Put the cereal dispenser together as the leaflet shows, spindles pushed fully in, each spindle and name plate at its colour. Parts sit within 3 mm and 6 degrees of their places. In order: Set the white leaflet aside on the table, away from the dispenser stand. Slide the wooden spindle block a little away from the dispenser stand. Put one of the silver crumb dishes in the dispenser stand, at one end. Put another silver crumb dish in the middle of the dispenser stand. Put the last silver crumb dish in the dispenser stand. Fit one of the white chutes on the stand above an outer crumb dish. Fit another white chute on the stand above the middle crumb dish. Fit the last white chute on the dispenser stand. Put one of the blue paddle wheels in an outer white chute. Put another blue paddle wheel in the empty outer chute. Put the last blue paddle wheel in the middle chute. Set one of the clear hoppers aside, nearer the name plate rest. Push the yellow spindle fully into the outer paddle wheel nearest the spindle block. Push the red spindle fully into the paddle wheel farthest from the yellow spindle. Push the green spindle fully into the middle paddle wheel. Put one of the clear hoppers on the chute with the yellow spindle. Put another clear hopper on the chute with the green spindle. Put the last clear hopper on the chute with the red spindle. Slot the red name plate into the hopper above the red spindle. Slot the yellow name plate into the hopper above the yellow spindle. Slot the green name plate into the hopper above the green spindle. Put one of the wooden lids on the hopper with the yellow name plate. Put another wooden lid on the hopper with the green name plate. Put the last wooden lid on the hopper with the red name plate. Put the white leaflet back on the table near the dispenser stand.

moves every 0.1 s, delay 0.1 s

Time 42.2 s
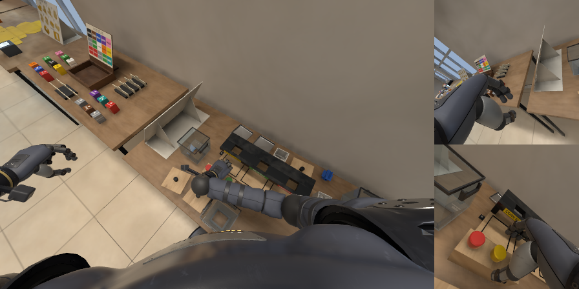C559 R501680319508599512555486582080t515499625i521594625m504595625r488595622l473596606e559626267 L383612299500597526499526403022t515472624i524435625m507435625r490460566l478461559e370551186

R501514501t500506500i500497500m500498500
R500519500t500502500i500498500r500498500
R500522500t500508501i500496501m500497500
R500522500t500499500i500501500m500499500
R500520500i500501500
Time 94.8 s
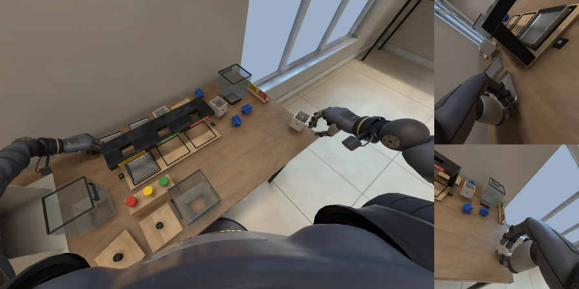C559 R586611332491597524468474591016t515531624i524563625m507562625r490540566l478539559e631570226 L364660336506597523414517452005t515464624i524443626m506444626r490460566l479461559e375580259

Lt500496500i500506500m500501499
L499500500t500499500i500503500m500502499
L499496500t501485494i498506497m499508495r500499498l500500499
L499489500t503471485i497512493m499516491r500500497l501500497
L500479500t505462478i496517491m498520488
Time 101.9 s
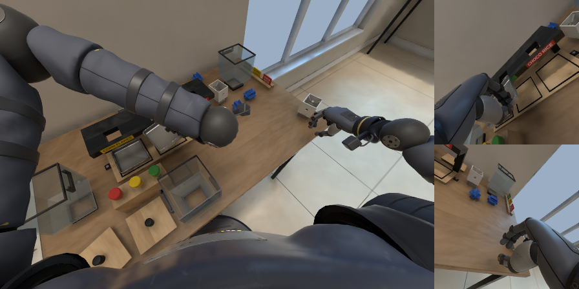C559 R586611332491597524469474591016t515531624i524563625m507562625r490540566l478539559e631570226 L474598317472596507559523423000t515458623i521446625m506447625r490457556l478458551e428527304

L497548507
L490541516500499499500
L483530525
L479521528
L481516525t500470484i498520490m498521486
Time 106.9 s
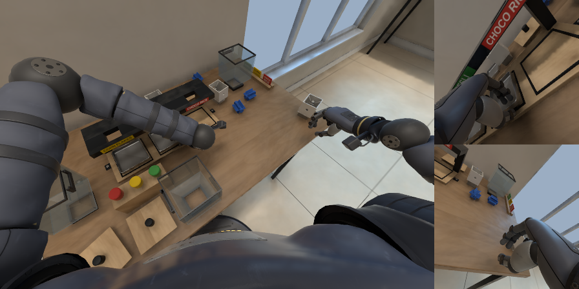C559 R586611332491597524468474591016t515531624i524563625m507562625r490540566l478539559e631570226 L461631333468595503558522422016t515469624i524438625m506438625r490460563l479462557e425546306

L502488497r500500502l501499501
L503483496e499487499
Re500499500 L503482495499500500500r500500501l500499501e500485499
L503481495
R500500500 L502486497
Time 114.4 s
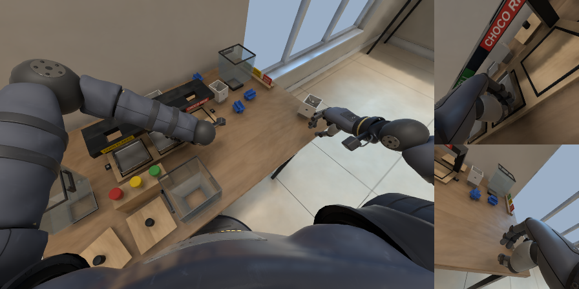C559 R586612332491597524468474591016t515531624i524563625m507562625r490540566l478539559e631570226 L461631334469595499561519423000t514458624i523447625m506446625r490459558l480462554e425546305

Lt500501500i500499500m501499500l500499500
Lt501502500i500498500m503498500l501499500
Lt501503500i500497500m501497500l501500500
Lt500504500i500496500m500496500
Lt501511500i500491500m500492500r500501504l500500502
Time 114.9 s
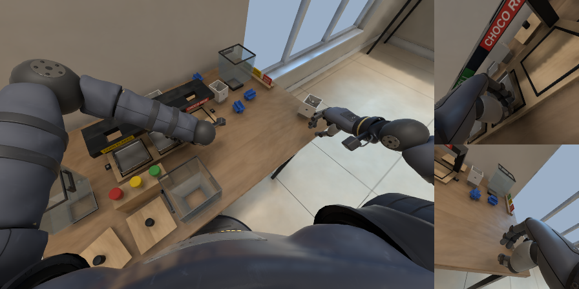C559 R586612332491597524468474591016t515531624i524563626m507562625r490540566l478539559e631570226 L461631334469595499561519423002t514460624i524444625m506443625r490459557l479461554e425546305

Lt501512500m500494500l500500502
Lt502513501i500496500m500497500l500499504
Lt501508501r499499504
L500499500t500500501l500500503
L500495499t500497500i500501500r500499503e501494500
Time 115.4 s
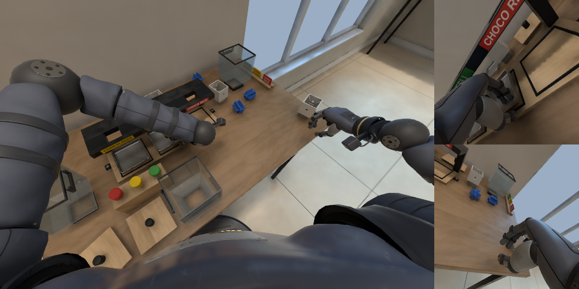C559 R586612332491597524468474591016t515531624i524563625m507562625r490540566l478539559e631570226 L461632334469595499561519423020t515473624i524437625m506437625r490460563l479461558e424547305

L501491498r500500502e501491500
L503486497r500500502l500500501
L504482496t500499500
L503481495
L502482496
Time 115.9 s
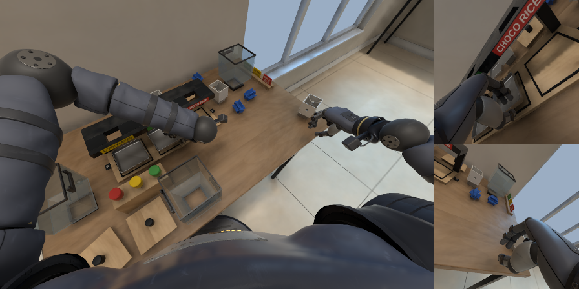C559 R586611332491597524468474591016t515531624i524563626m507562625r490540566l478539559e631570226 L462625332469595499561519423017t515469624i524438625m506437625r490459566l478461560e424542305

L502490497
L500497499
hold
hold
L498505502500500498500t500502500i500498500m500498500
L495510504501500497500
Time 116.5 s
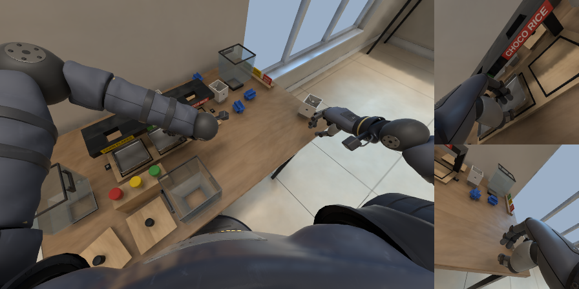C559 R586611332491597524468474591016t515531624i524563626m507562625r490540566l478539559e631570226 L463621331470595499561519423017t515469624i524438625m506437625r490459566l478461560e424540305

L492514505502500496500
L492515506503501495500e491504498
L494515505e495505499
L496513503m500498500
L499510501
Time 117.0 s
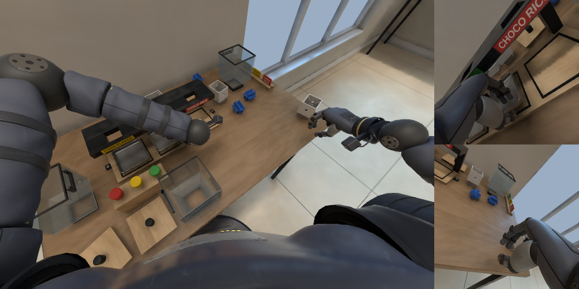C559 R586612332491597524468474591016t515531624i524563626m507562625r490540566l478539559e631570226 L460629334475597503561518423020t515471624i524436625m506436625r490459566l478461560e420543305

L500506500
L500503499
hold
L500500500m500501500
hold
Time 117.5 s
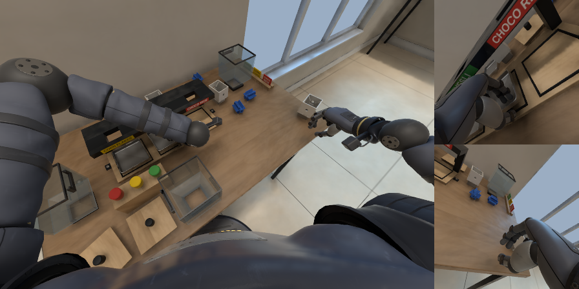C559 R586612332491597524468474591016t515531624i524563625m507562625r490540566l478539559e631570226 L460631334476597502562517423020t515471624i524436625m506435625r490459566l478461560e420545304

Lt500496500i500504500m500504500
Lt500495500m500505500
Li500505500m500505500
Lt500496500i500505500m500505500
Lt500496500i500505500m500505500
Lt500496500i500505500m500505500
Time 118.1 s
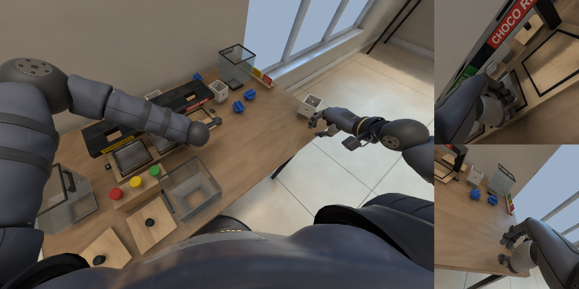C559 R586612332491597524468474591016t515531624i524563626m507562625r490540566l478539559e631570226 L460631334476597502562517423009t515466624i524442625m506442625r490459566l478461560e420545304

Lt500496500i500505500m500505500
Lt500501500i500505500m500505500
Lt500496499i499501499m500502499
L500498500t501483494i498506497m499506496r500500498l501499498
L500495500t504468485i496512493m499512492r500500497
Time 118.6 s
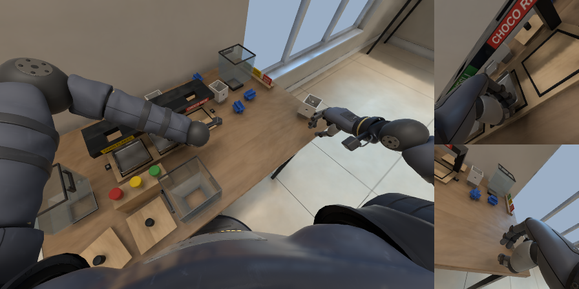C559 R586612332491597524468474591016t515531624i524563626m507562625r490540566l478539559e631570226 L460631334476597502562517423001t515464625i524448625m506448626r490459566l478461560e420545304

L504492500501499501500t505462479i496516492m499516490l501499497
L508490499502499502500t505465480i496517491m498517489r500500497l501500497
L510489498503499502500t505466481i496518491m497518489r500500497
L509490498503499503500l500500498
L506494499r500500497l500500498
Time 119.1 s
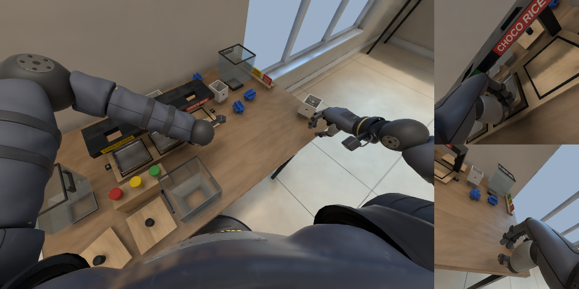C559 R586612332491597524468474591016t515531624i524563625m507562625r490540566l478539559e631570226 L463627333473596505562521425000t515459623i525448624m507447625r490459561l479461556e424544305

hold
Lr500499497l500499498
hold
Lr500499498l502502501
hold
Lr500500499
hold
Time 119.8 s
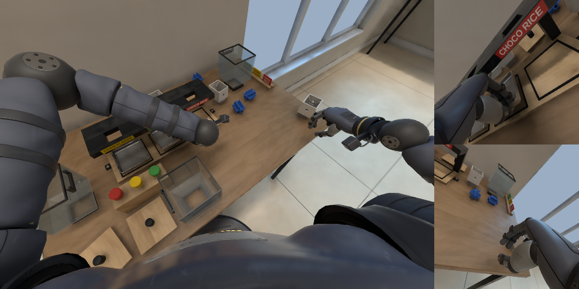C559 R586612332491597524468474591016t515531624i524563626m507562625r490540566l478539559e631570226 L464626333472596506562523425000t516459623i525448624m507447625r490459558l480462554e425543305

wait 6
L499503500499501499500
L499507500498501498500
L499508500
L499508501
L498505501e500501500
